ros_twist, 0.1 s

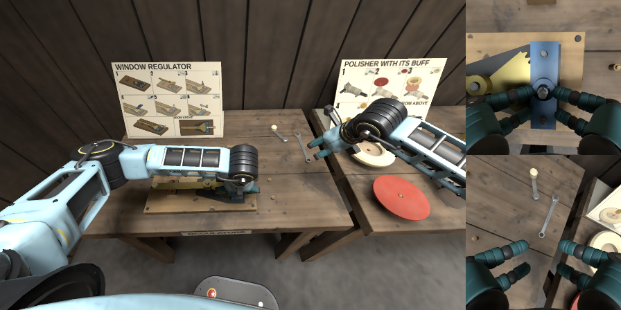R 561 -211 944, 49 9 -87, 55 -80 23, 37, tips 19 -26 111, 19 27 111, -19 26 110, -19 -26 110. L 420 50 837, 24 10 -97, 20 -98 -5, 19, tips 19 18 107, 19 -18 108, -19 -22 110, -19 23 109. Base. Camera 129 12 1370, 62 11 -77, 17 -99 0

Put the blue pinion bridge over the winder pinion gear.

right_twist: {linear: {x: 0.000, y: 0.000, z: 0.000}, angular: {x: 0.00, y: 0.00, z: 0.00}}
right_gripper: {position: 0.036}
right_thumb: {thumb_x: 0.000, thumb_y: 0.000, thumb_z: 0.000}
right_index: {index_x: 0.000, index_y: 0.000, index_z: 0.000}
right_middle: {middle_x: 0.000, middle_y: 0.000, middle_z: 0.000}
right_ring: {ring_x: 0.000, ring_y: 0.000, ring_z: 0.000}
left_twist: {linear: {x: -0.001, y: -0.001, z: -0.015}, angular: {x: 0.00, y: 0.00, z: 0.00}}
left_gripper: {position: 0.005}
left_thumb: {thumb_x: 0.000, thumb_y: 0.000, thumb_z: 0.000}
left_index: {index_x: 0.000, index_y: 0.000, index_z: 0.000}
left_middle: {middle_x: 0.000, middle_y: 0.000, middle_z: 0.000}
left_ring: {ring_x: 0.000, ring_y: 0.000, ring_z: 0.000}
cmd_vel: {linear: {x: 0.000, y: 0.000}, angular: {z: 0.00}}
